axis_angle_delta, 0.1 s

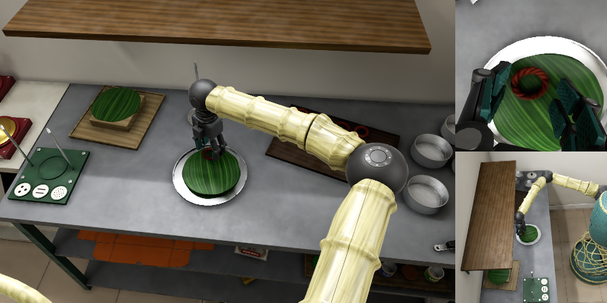R 817 -14 65, 1 0 -100, -56 -83 -1, 61. Base. Camera 106 -189 958, 61 10 -78, 12 -99 -4

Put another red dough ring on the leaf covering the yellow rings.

position: 0.4 -1.1 1.8; rotation: 0.03 0.03 -1.00 0.5
base: 0.0 0.0 0.0
